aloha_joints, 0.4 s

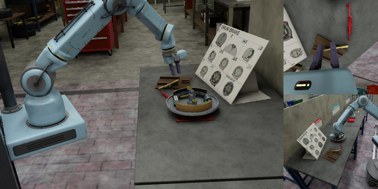R joints 19 45 30 91 153 -53 136, 651 -22 109, 16 -12 -98, -99 1 -16, 20. Torso joints 502. Base. Camera -54 -1118 580, 40 82 -40, 89 -46 -7
[0.332, 0.790, 0.530, 1.596, 2.671, -0.930, 2.365, 0.28, 0.502, 0.000, 0.000, 0.000]

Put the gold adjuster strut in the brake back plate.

[0.493, 0.973, 0.876, 1.521, 2.694, -1.027, 2.304, 0.28, 0.500, 0.000, 0.000, 0.000]
